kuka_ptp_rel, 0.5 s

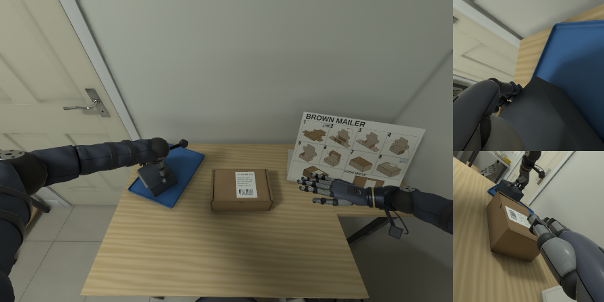R joints 37 77 -75 91 -19 41 68, 433 -323 112, 17 37 -92, 39 83 40, 30, tips 56 104 75, 27 143 97, 4 154 102, -17 142 102, -40 123 86. L joints 73 36 -106 78 45 -73 94, 597 290 72, -17 11 -98, -79 -61 7, 96, tips 21 23 119, 20 -113 121, 4 -108 125, -13 -107 121, -28 -101 104. Torso joints 786. Base. Head 0 48. Camera 130 0 716, 67 0 -74, 0 -100 0

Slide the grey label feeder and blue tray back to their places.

R: PTP_REL {A1 -0.01, A2 -0.11, A3 0.01, A4 -0.25, A5 0.04, A6 0.16, A7 -0.05}
L: PTP_REL {A1 0.66, A2 3.82, A3 -1.50, A4 2.41, A5 -3.46, A6 12.87, A7 -15.42}
L: SET_thumb({thumb_x -2.6, thumb_y 0.0, thumb_z -0.3})
L: SET_ring({ring_x 0.0, ring_y -1.0, ring_z -0.1})
